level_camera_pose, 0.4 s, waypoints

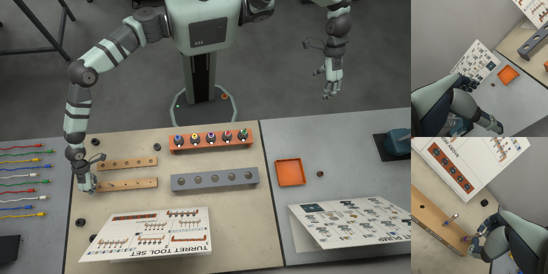R -477 1016 143, 0 100 0, -2 0 -100, 6, tips 14 26 90, 15 52 92, 6 37 62, -9 34 55. L 412 732 461, 0 100 0, -23 0 97, 81, tips 13 10 103, 18 -89 104, 3 -89 105, -11 -90 102. Base. Camera 1087, 0 94 34, 100 0 0
R381754286500600500498500400006t500500500i500500500m500500500r500500500 L603683365500600500477500597081t500500500i500500500m500500500r500500500 B500500500

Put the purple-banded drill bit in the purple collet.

R381754286500600500498500400001t500504500i500492500
